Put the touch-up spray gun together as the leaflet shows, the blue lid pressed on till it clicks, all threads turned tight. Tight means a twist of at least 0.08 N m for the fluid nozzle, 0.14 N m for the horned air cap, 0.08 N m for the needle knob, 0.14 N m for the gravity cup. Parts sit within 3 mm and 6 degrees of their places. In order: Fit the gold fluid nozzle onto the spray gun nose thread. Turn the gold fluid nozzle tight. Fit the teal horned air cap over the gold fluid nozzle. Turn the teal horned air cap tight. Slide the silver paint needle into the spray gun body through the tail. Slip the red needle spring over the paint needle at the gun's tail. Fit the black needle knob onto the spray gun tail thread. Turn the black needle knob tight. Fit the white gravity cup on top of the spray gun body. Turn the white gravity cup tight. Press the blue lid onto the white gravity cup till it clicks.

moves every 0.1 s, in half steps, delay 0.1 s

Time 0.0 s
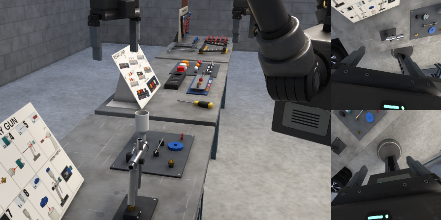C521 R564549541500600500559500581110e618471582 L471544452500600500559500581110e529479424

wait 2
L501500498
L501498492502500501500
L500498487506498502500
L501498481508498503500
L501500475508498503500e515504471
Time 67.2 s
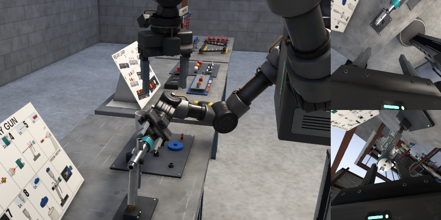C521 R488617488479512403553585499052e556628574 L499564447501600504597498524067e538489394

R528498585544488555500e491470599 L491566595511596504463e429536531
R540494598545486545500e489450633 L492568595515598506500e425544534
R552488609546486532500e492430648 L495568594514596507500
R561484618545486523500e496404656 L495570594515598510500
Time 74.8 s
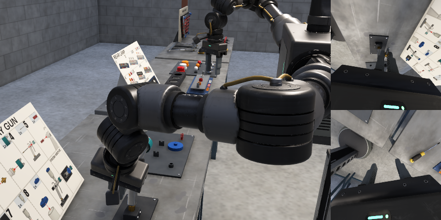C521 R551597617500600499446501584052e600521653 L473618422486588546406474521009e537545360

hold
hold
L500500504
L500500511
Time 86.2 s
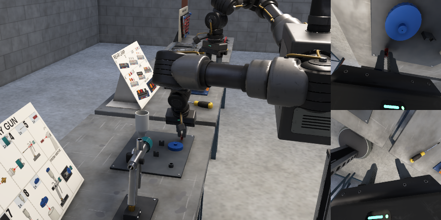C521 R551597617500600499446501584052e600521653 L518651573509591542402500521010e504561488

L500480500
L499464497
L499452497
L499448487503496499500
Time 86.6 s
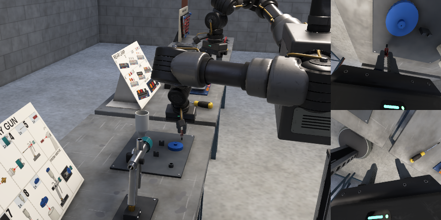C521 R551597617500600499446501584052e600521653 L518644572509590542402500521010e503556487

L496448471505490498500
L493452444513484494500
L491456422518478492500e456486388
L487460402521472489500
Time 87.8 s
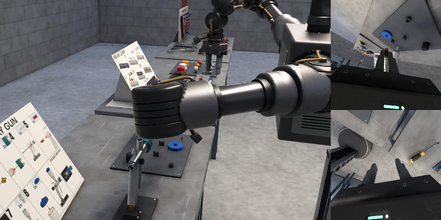C521 R551597617500600500446500584052e600521653 L510617514496560580408530473010e502562398

L485462386530478477500
L481464389530480477500e618508360
L480468388532480478500e625502380
L475474388531482475500e622496402
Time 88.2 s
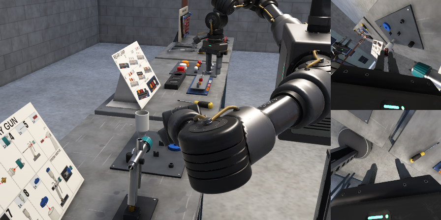C521 R551596617500600500446500584052e600521653 L507610493492545589418548469010e520564373

L470478384531484473500e616494422
L465484387533486474500e601494441
L461490385533486474500e582490458
L459496387531488473500
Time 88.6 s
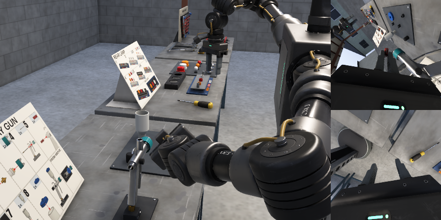C521 R551596617500600500446500584052e600521653 L499605465487522597435572475010e548562354

L456498390531490473500
L451504397533490474500
L445512407533492474500
L433534439533494474500
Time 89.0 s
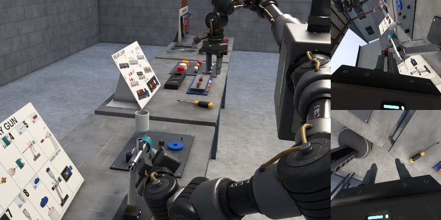C521 R551596617500600500446500584052e600521653 L489606442483502598453587490010e552563352

L426550475532496476500
L437550496527498480500
L457536506518500485500
R502500501 L480518508
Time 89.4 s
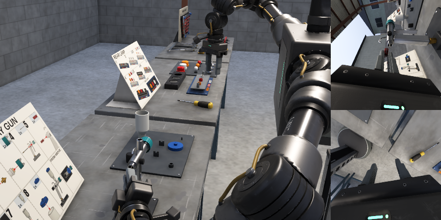C521 R551597617500600500446500584052e600521653 L477615438481487597466594506010e539578361

hold
L501500503500498500500
L499500502
hold
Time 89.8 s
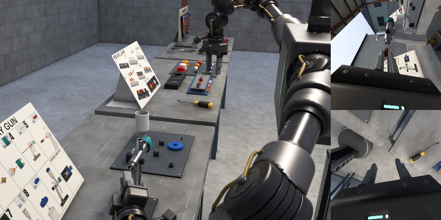C521 R551597617500600500446500584052e600521653 L476616439480486597467594507010e539579362

hold
hold
L502500505
L505500510
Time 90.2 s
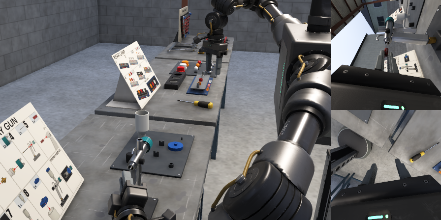C521 R551597617500600500446500584052e600521653 L476616439480486597467594507010e539579362

L503500514
L503500514
L504500512
L503500510
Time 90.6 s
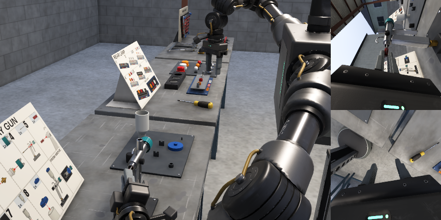C521 R551597617500600500446500584052e600521653 L477616442480486597467594507010e538579362

L502500507
L502500505
L501500503
hold
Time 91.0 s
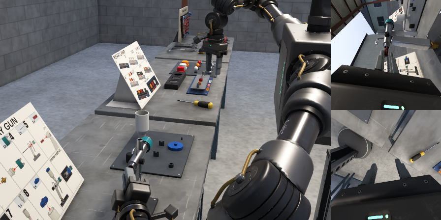C521 R551597617500600500446500584052e600521653 L477616443480486597467594507010e538579362

hold
hold
L501500503
L502500505
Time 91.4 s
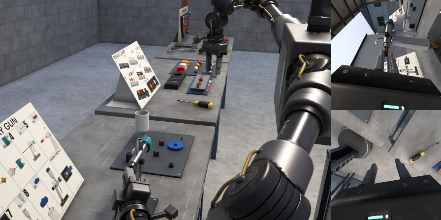C521 R551597617500600500446500584052e600521653 L477616443480486597467594507010e538579362

L503500510
L502500511
L501500513
L503500514
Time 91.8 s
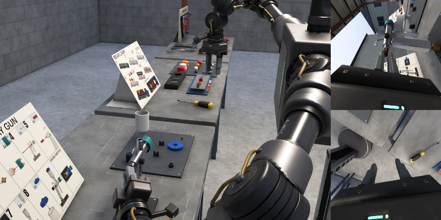C521 R551597617500600500446500584052e600521653 L478616446480486597467594507010e538579362

L504500512
L503500510
hold
hold
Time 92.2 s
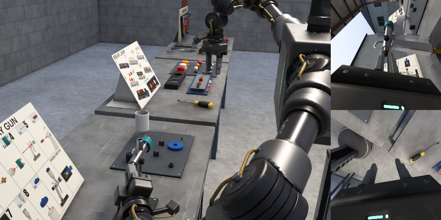C521 R551597617500600500446500584052e600521653 L478616448480486597467594507010e537579362

hold
L500500500500500500520
hold
hold
hold
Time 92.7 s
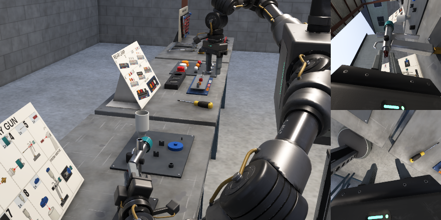C521 R551597617500600500446500584052e600521653 L478616448480486597467594507026e537579362

hold
hold
L500498494
L497498484
L490496471499500497520
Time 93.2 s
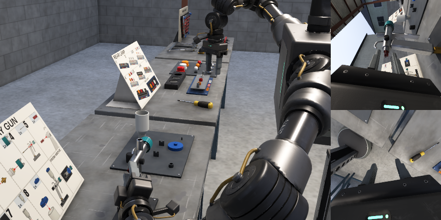C521 R551597617500600500446500584052e600521653 L478616446480486597467594507030e538579362

L480488463496502492500
L464470472488502481500
L446446495478502466500
L435430514471500457500
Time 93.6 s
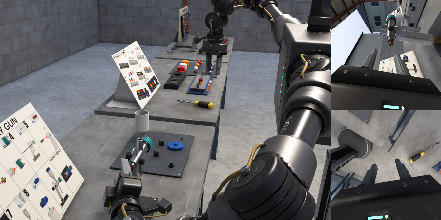C521 R551596617500600500446500584052e600521653 L470610441480497598481598499050e539572360

L432424522467498451500e485428499
L437432532466494449500e468430512
L446448548466490449500e456440526
L461470566465486451500
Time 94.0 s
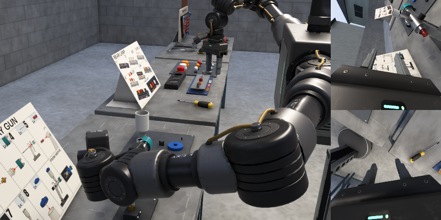C521 R551597617500600500446500584052e600521653 L457596448481527594517596476050e533558362

L478492588464484453500
L491512599464482455500
L502530605464478455500
L510546600465474457500e426462584
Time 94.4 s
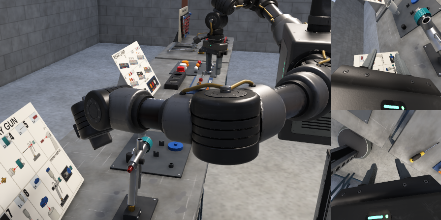C521 R551597617500600500446500584052e599521653 L454597469483556581552575459050e518549375

L517560594464472459500
L523570587465470462500
L525574588464468463500
L526576586464464465500
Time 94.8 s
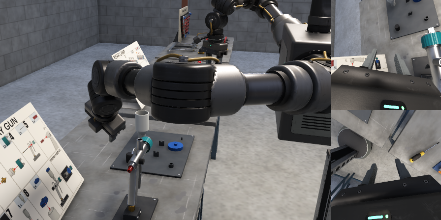C521 R551596617500600500446500584052e600521653 L458612488488579560579544458050e503544396

L526574586462462469500e442490645
L526574586461462473500e452496659
L526572586460460475500e465502675
L526572584462458477500
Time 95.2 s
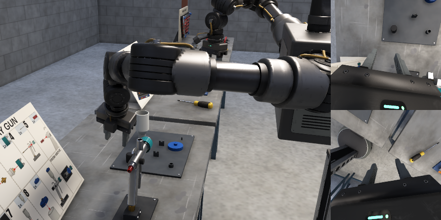C521 R551597617500600500446500584052e599521653 L464628506493594532595516474050e493544430

L525566582462460482500
L523558570466464488500
L521548559471470491500
L514536542479478494500
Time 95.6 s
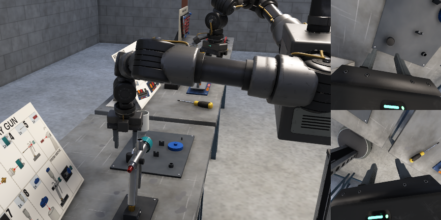C521 R551597617500600500446500584052e600521653 L468640522499600507600501499050e495550465

L509522529486486497500
L503510514
L502504505498498499500
hold
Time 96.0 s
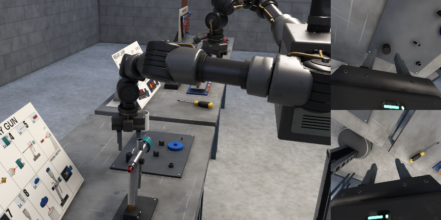C521 R551597617500600500446500584052e600521653 L470643526500600500600500506050e498553475

hold
hold
L500506500
L502514501
L501522503
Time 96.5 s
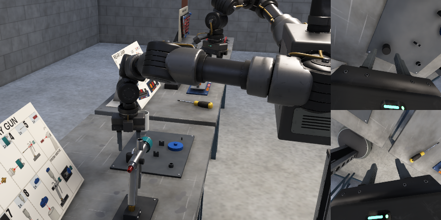C521 R551597617500600500446500584052e600521653 L470644526500600500600500506050e498554476

L501528503
L502532501
L502530501
L500522500
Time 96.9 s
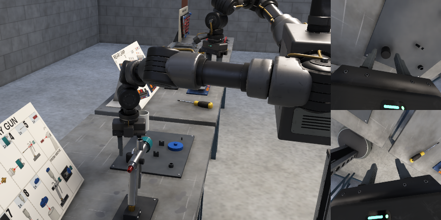C521 R551597617500600500446500584052e600521653 L470650526501600500600499506050e499557477

L498514499
hold
hold
L502500501499500502460
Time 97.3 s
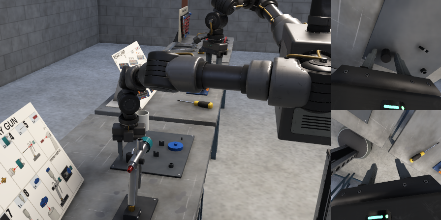C521 R551597617500600500446500584052e600521653 L470653526500600500600500506050e499560478

L500500500499500502460
L500500500500500500460
L500498500500500500460
L501500498500500500471
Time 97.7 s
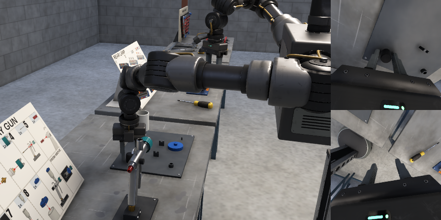C521 R551597617500600500446500584052e600521653 L470653526500600500600500506027e499560478

hold
L500500500
hold
hold
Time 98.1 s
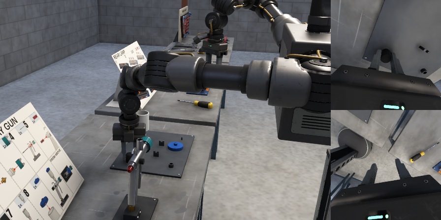C521 R551597617500600500446500584052e600521653 L470653526500600500600500506027e499560478

hold
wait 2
L500490500
L501478498
L500460496503498499500
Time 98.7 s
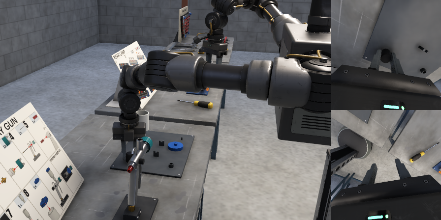C521 R551597617500600500446500584052e600521653 L470651526500600500600500506027e499558477

L495444490507494498500
L485426471517482495500e474452420
L477418453525472490500e470456386
L469414440533466487500e474466362
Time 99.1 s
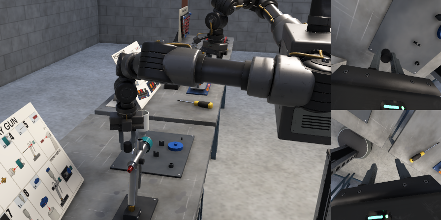C521 R551597617500600500446500584052e600521653 L467636521502599511598496518027e494550462

L466414430536462483500
L470422421537462480500
L473430411536464477500
L478444404535464475500
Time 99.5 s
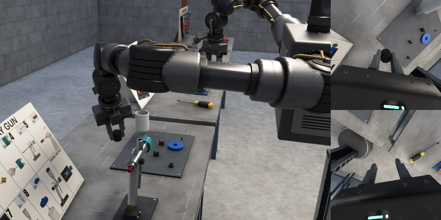C521 R551597617500600500446500584052e600521653 L461620504509592538588475540027e492548429

L481450397535464475500
L480452392534466472500
L480450392535468468500e540510393
L480452392534472466500e534508414
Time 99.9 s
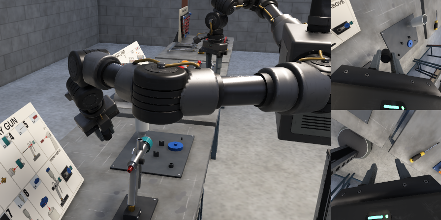C521 R551597617500600500446500584052e600521653 L456609482514576563568446550027e499551403

L481452395532474465500
L483454396531474462500
L487460402532476461500
L501476411530480458500e515502476
